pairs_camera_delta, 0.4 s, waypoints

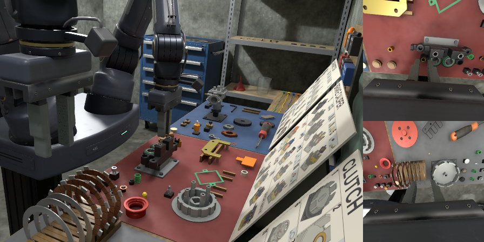R -173 29 431, -7 94 34, -40 29 -87, 31. L -49 28 867, -7 94 34, -40 28 -87, 17. Base. Camera 411, 8 -94 -34

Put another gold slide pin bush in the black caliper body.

R: position x=+0 y=+0 z=+0 | L: position x=+5 y=-14 z=+4 rotation rx=+0.3 ry=-2.6 rz=-0.9 grip=+4 | base forward=+0 left=+0 turn_left=+0.0
